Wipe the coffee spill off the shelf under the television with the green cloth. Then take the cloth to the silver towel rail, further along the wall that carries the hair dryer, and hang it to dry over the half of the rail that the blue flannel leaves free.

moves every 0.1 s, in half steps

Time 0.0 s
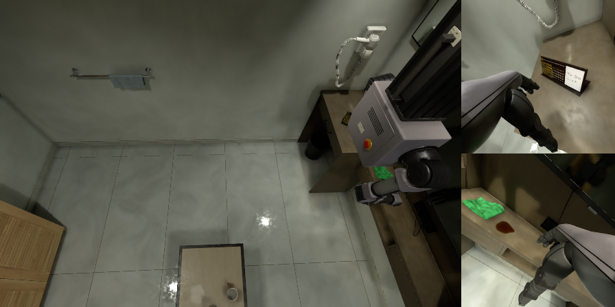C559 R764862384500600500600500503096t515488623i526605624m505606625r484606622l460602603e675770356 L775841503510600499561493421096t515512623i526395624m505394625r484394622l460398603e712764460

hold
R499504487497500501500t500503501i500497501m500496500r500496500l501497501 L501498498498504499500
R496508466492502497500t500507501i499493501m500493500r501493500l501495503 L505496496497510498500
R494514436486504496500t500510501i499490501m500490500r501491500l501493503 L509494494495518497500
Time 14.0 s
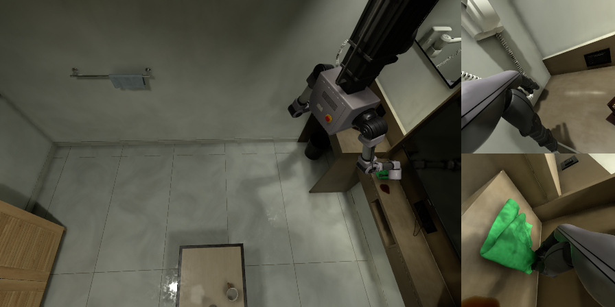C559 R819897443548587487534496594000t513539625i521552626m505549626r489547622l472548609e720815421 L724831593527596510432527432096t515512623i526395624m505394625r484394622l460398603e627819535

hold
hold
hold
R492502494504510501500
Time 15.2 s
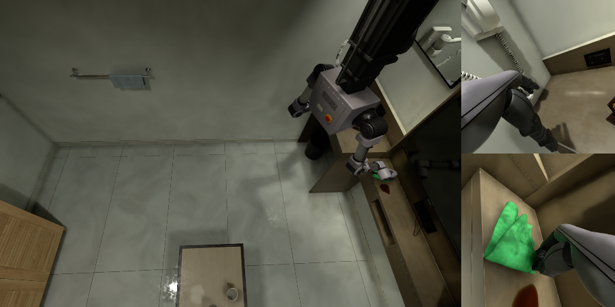C559 R808899437537591481571486569000t512540624i521552626m505549626r489547622l472548609e705819421 L724831593527596510432527432096t515512623i526395624m505394625r484394622l460398603e627819535

R471508486511532502500
R473508487508528503500
R478508490506524502500
R486508496504514501500
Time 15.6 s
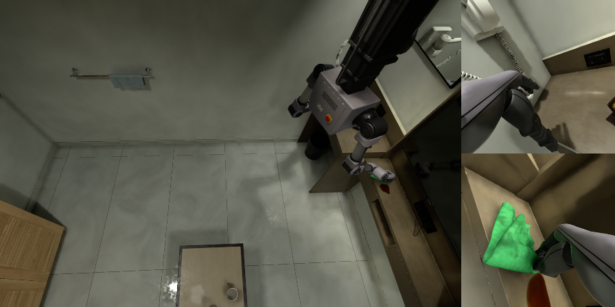C559 R804900435533592480583483554000t512541624i521552626m505549626r489547622l472548609e699820422 L724831593527596510432527432096t515512623i526395624m505394625r484394622l460398603e627819535

hold
hold
hold
R496508488
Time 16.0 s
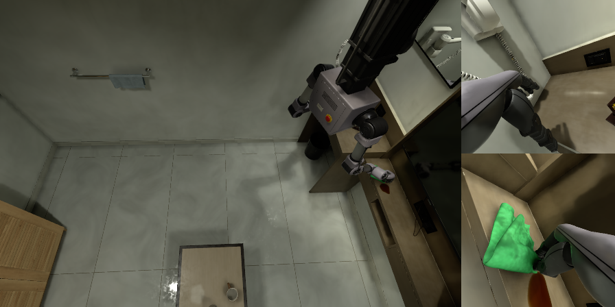C559 R804900435533592480583482553000t512541624i521552626m505549626r489547622l472548609e699820422 L724831593527596510432527432096t515512623i526395624m505394625r484394622l460398603e627819535

R496508471
R497508455
R498508446
R498506446498500503500
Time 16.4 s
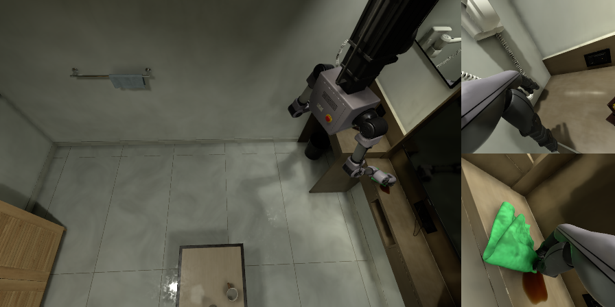C559 R804900427533592481583482553000t512541624i521552626m505549626r489547622l472548609e699820418 L724831593527596510432527432096t515512623i526395624m505394625r484394622l460398603e627819535

R498508446
R498508446
R499506444
R498508446
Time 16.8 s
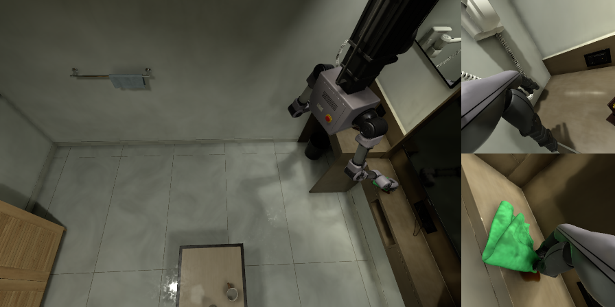C559 R804900417532593480583482553000t512541624i521552626m505549626r489547622l472548609e700819411 L724831593527596510432527432096t515512623i526395624m505394625r484394622l460398603e627819535

R499508444
R498506446
R499506444
R498508446
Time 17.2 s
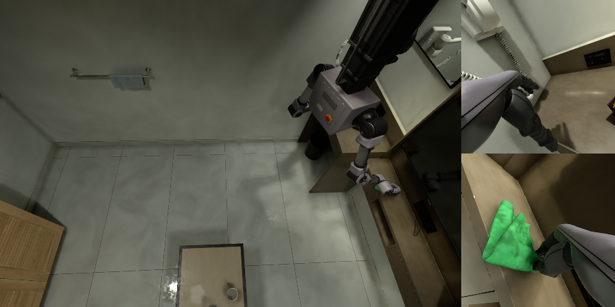C559 R804900407532593480583483553000t512541624i521552626m505549626r489547622l472548609e701817405 L724831593527596510432527432096t515512623i526395624m505394625r484394622l460398603e627819535

R498506446
R498506446
R498508446
R499506444
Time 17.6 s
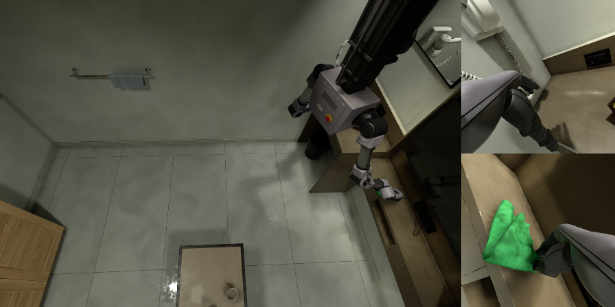C559 R805900398532593480583482553000t512541624i521552626m505549626r489547622l472548609e703814399 L724831593527596510432527432096t515512623i526395624m505394625r484394622l460398603e627819535

R498506446
R498506446
R498506446
R497506447498500503500
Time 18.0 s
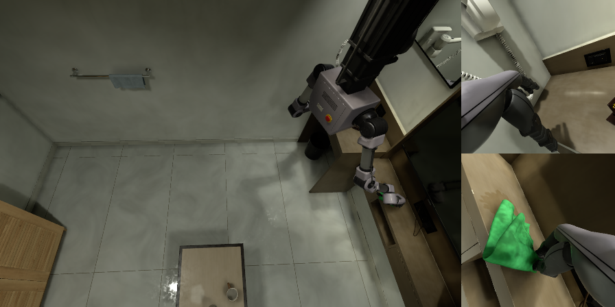C559 R805900387532593480583483553000t512541624i521552626m505549626r489547622l472548609e706811393 L724831593527596510432527432096t515512623i526395624m505394625r484394622l460398603e627819535

R497506450
R498506463
R497506479
hold
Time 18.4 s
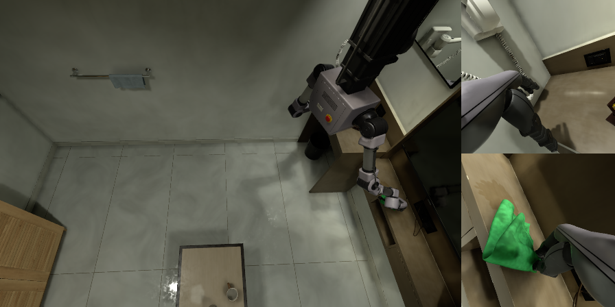C559 R805900382531593480583483553000t512541624i521552626m505549626r489547622l472548609e708808389 L724831593527596510432527432096t515512623i526395624m505394625r484394622l460398603e627819535

hold
hold
R494482501501500498500
R491462503505502496500
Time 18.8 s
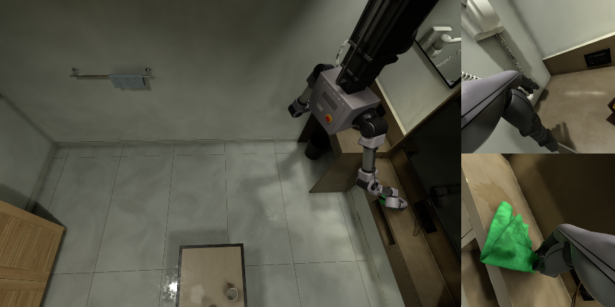C559 R804898382532593480583483552000t512541624i521552626m505549626r489547622l472548609e707808388 L724831593527596510432527432096t515512623i526395624m505394625r484394622l460398603e627819535

R489438509506502494500
R490420515508502491500
R489414524511502491500
R485416533511504491500
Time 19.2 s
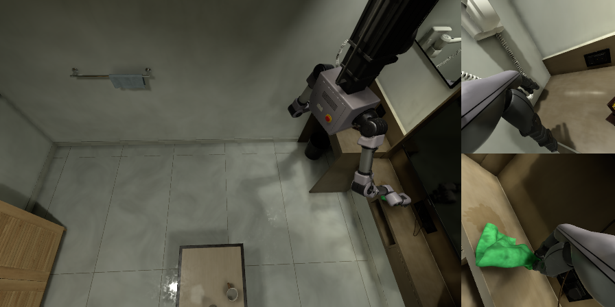C559 R802882386536592485583475549000t512541624i521552626m505549626r489547622l472548609e696805380 L724831593527596510432526432096t515512623i526395624m505394625r484394622l460398603e627819535

R481416550513502492500
R478420565515498496500m500487493
R475424574516498498500
R474430579516498498500
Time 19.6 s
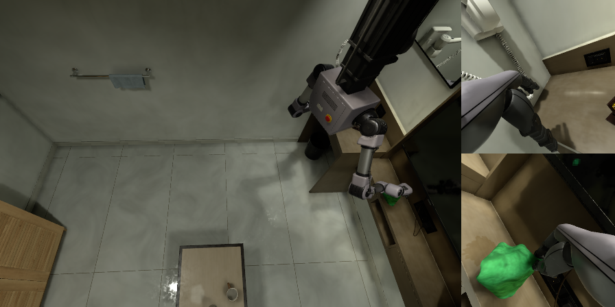C559 R798866399539592494583469547000t512541624i521552626m505549626r489547622l472548609e688800374 L724831592527596510432527432096t515512623i526395624m505394625r484394622l460398603e627819535

R472434585516498498500
R473434583516498498500
R473434583514498500500
R474436579514498500500
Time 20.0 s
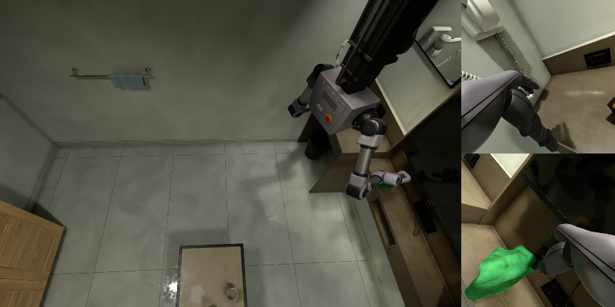C559 R792853417539592503582463544000t511541624i521552626m505549626r489547622l472548609e682798373 L724831593527596510432527432096t515512623i526395624m505394625r484394622l460398603e627819535

R474436579514498500500
R476442573513498499500
R480452559510498499500
R488468540507498500500
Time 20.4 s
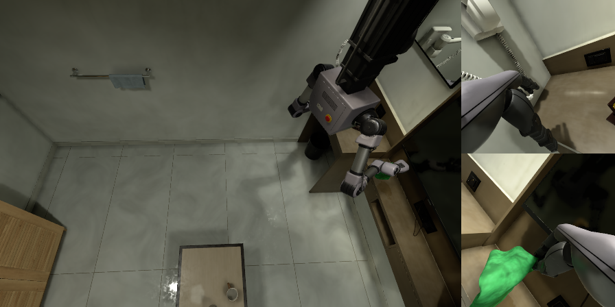C559 R787842431540591511581459542000t511541624i521552626m505549626r489547622l472548609e677802377 L724831593527596510432527432096t515512623i526395624m505394625r484394622l460398603e627819535

R494484520
hold
hold
hold
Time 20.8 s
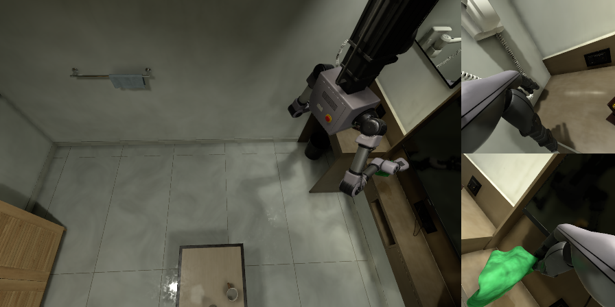C559 R787840432540591512581459542000t511542624i521552626m505549626r489547622l472548609e677803379 L724831593527596510432527432096t515512623i526395624m505394625r484394622l460398603e627819535

hold
hold
hold
hold
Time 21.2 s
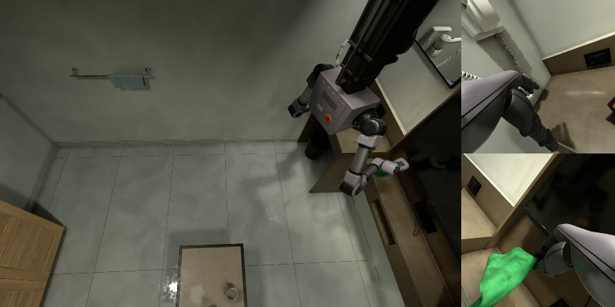C559 R787840432540591512581459542000t511542624i521552626m505549626r489547622l472548609e677803379 L724831593527596510432527432096t515512623i526395624m505394625r484394622l460398603e627819535

hold
hold
hold
hold
